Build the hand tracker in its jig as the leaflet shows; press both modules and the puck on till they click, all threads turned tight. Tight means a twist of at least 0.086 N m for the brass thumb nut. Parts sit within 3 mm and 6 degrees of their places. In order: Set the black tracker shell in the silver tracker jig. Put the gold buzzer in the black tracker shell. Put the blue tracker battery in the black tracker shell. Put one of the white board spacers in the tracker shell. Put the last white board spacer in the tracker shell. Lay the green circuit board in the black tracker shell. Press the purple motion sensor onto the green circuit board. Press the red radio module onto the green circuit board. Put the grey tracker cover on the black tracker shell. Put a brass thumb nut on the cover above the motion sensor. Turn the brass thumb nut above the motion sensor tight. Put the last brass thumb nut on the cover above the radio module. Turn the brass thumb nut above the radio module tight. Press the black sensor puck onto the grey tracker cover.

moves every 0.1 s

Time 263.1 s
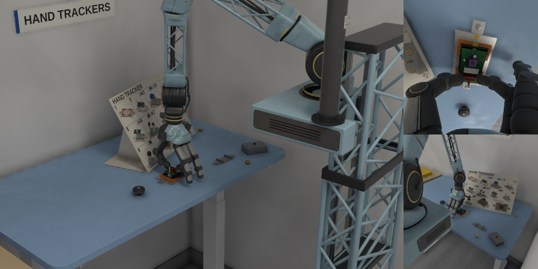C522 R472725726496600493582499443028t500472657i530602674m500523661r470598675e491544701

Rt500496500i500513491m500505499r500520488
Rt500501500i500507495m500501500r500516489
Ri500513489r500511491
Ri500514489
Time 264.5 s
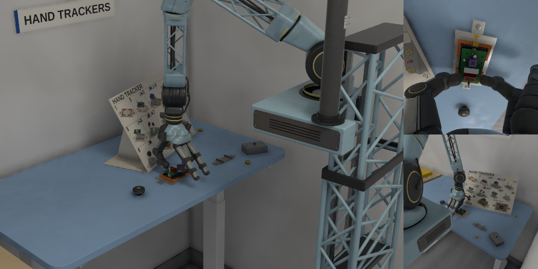C522 R472724726496600493582499443035t500470658i530624657m500528660r470624657e491544701

R501492500
R500491499
R500490499
R500490500
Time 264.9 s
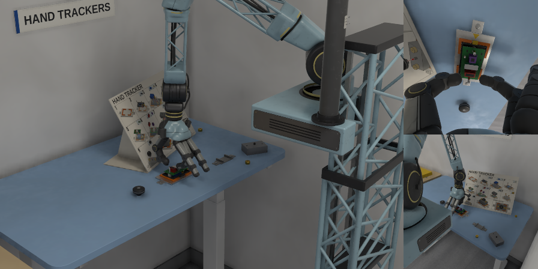C522 R472721726496600493582500443035t500470658i530624657m500528660r470624657e492541698

R501491501
R501494500
R500497499
hold
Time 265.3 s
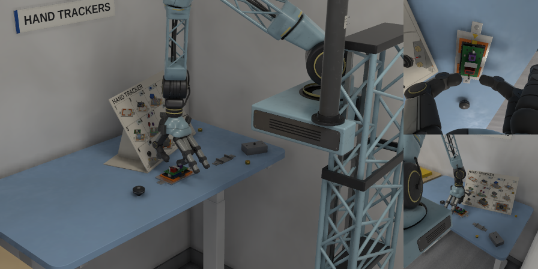C522 R472718726496600493582500443035t500470658i530624657m500528660r470624657e493539696

R500499500
hold
hold
hold
hold
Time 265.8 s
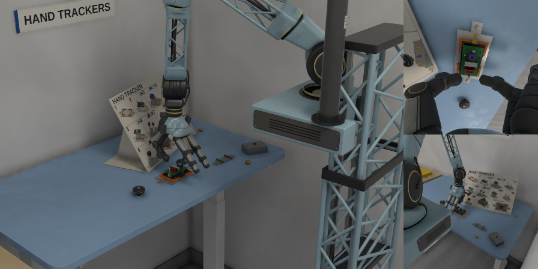C522 R472718726496600493582499443035t500470658i530624657m500528660r470624657e493539696

R499504501501503497500t500503500m500497500
R499507500502506495500t500505500m500495500
R498509499502507494500
R498509500502506495500t500504500m500495500
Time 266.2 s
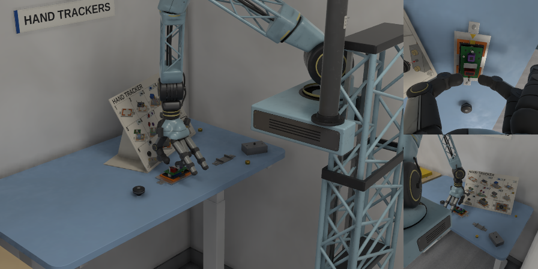C522 R472720726501600495578496438028t500473658i530624657m500524660r470624657e489544688

R499508501m500495500
R500507500501501499500t500503500m500495500
R500504500t500503500m500495500
R500502500t500504500m500495500
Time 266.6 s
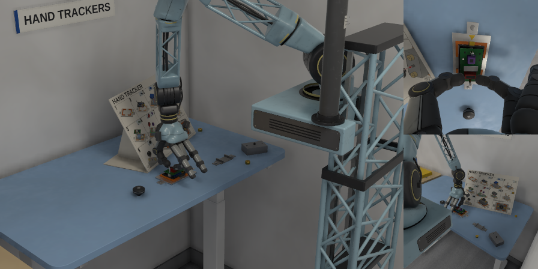C522 R471723726504600496576495435019t500476658i530624657m500519660r470624657e486548684

R500501500t500504500m500495500
Rt500504500m500499500
Rt500502498i500499501m500495497r500499501
Rt500507495i500494505m500485492r500494505
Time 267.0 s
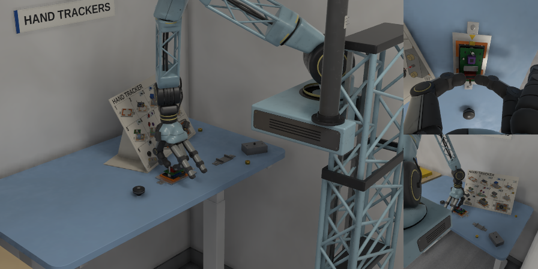C522 R471723726504600497576495435016t500478659i530624657m500518661r470624657e486548684

Rt500512492i500493506m500477486r500493506
Rt500514492i500493506m500476485r500492506
Rt500516492i500492506m500475485r500492506
Rt500516491i500492506r500492506
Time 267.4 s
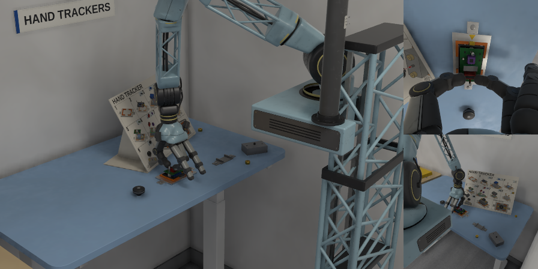C522 R471723726504600496576495435016t500478658i530617664m500517660r470616664e486548684

Ri500492506r500492505
Ri500492505r500492505
Rt500518489i500492505m500472481r500492505
Rt500520487m500468478r500492505
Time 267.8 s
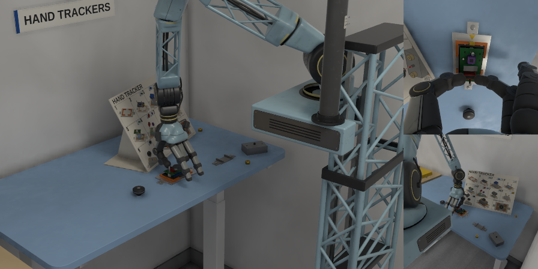C522 R471723726504600497576495435016t500478658i530606671m500517660r470606670e486548684

R500502500t500521487i500494503m500468477r500492505
R500503500t500522487m500467477r500492504
R500505500i500496502
R500507500i500495502
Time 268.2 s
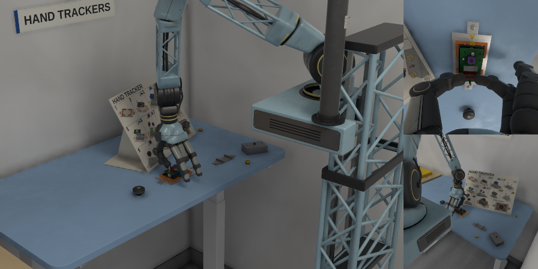C522 R471723726504600497576495435016t500478658i530601674m500517660r470597675e486548685

R501509500r500497501
R501511500
R500512500i500497501
R500513500
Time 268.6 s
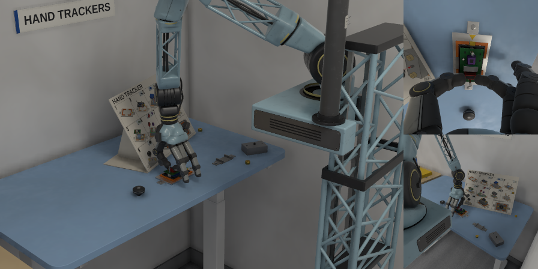C522 R471724726503600497576495435017t500478658i530596676m500518660r470594676e486549685

R501514500
hold
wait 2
R501510499t500519490m500468481
R501507499t500518491m500469483
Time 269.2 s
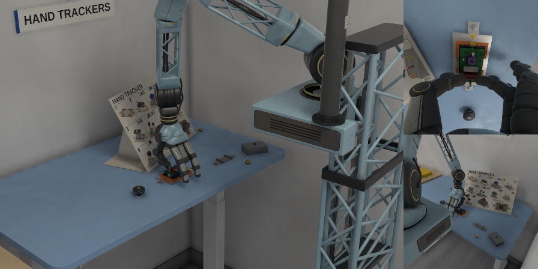C522 R471724726503600497576495435017t500478657i530594676m500518659r470594676e486549685

R501504500m500470483
R501501500t500517491m500471484
R501500500m500472484
R501499500
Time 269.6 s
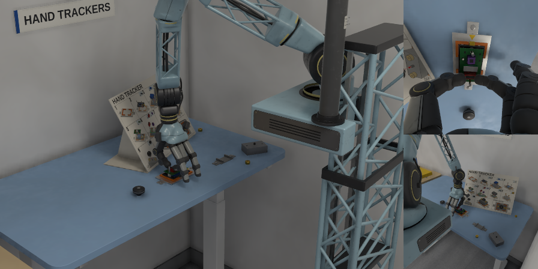C522 R472723726504600497576495435016t500478658i530594676m500517661r470594676e486548685

R500499500
R500498500t500517490
Rm500474483
hold
